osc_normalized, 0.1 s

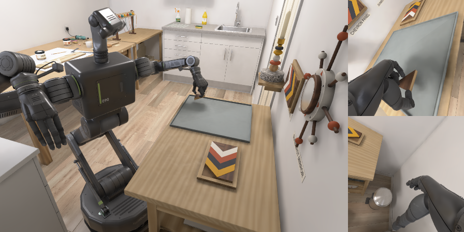R 331 -340 259, 0 0 -100, 100 0 0, 96, tips 15 -12 123, 21 106 124, 4 106 125, -13 107 122, -28 104 102. L 204 535 49, 0 0 -100, -96 26 0, 23, tips 17 -20 107, 17 -72 108, 7 -45 63, -10 -42 56, -22 -42 51. Base. Camera 964 -464 663, -59 61 -53, 71 71 2

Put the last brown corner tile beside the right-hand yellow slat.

[0.000, 0.000, 0.000, 0.000, 0.000, 0.000, -1.00, 0.000, 0.000, 0.000, 0.000, 0.000, 0.000, 0.000, 0.000, 0.000, 0.000, 0.000, 0.000, 0.000, 0.000, 0.000, 0.093, -0.099, 0.006, -0.004, 0.005, 0.086, 0.83, 0.000, 0.000, 0.000, 0.000, 0.000, 0.000, 0.000, 0.000, 0.000, 0.000, 0.000, 0.000, 0.000, 0.000, 0.000, 0.000, 0.000, 0.000]
